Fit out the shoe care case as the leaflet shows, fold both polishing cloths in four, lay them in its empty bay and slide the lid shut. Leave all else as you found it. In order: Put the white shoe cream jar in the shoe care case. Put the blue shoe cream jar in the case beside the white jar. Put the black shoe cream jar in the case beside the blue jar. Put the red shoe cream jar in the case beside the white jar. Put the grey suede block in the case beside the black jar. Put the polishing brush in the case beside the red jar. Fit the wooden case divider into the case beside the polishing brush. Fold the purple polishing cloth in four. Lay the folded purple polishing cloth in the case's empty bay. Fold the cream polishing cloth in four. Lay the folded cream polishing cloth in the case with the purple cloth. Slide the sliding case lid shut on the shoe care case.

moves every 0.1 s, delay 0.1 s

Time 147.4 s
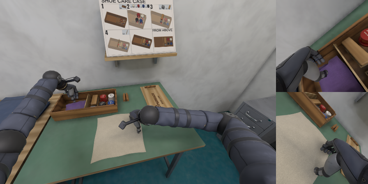C538 R495631335500600501458499591060t515509624i521584625m504584625r487585622l473587610e586594310 L392620382502599488519488403028t515474624i521432625m504432625r488431621l473430609e398584286 E489537

L510477495501502500500t500516500i500484500m500484500r500487501l500487500
L518484480502504500500r500487500
L524493466502505500500e474523473
L528499457502505500500m500498500l500497500e472525468
L532500453502505500500l500497500
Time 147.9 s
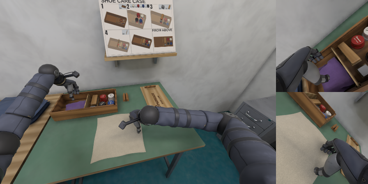C538 R494631335500600501458499591060t515509624i521584625m504584625r487585622l473587610e586594310 L399611376502600490515490402059t515490624i521417625m504416625r488416622l473417609e393586282 E489537

L535501451502505499500
L536501450502506499500l500499500
L537504451501506500500
L538509454501506500500
L541515458502506499500
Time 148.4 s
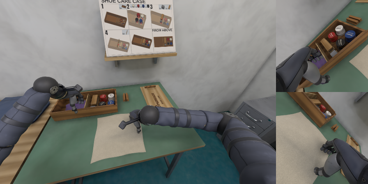C538 R495631335500600501458499591060t515509624i521584625m504584625r487585622l473587609e586594311 L417611351500600495505495400060t515491624i521416625m504415625r488415621l472413609e383597266 E489537

L543520463502506499500
L544524466502506500500
L543526468502506500500
L536526473501505499500
L523527483501503499500
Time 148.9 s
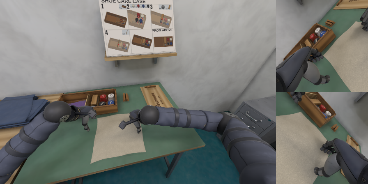C538 R495631335500600501458499591060t515509624i521584625m504584625r487585622l473587609e586594310 L439622332500600500494500400060t515491624i521416625m504415625r488415621l472413609e384608257 E489537

L511523492500502500500
L504513497
hold
hold
hold
